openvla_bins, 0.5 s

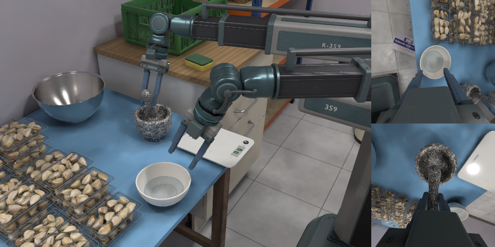R -116 -73 1149, -20 94 27, 95 26 -20, 26. L -7 82 908, -38 70 60, -78 -60 21, 54. Camera 746, -1 -83 -56

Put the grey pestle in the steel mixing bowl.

128 96 107 131 129 126 1 127 96 106 128 129 127 172
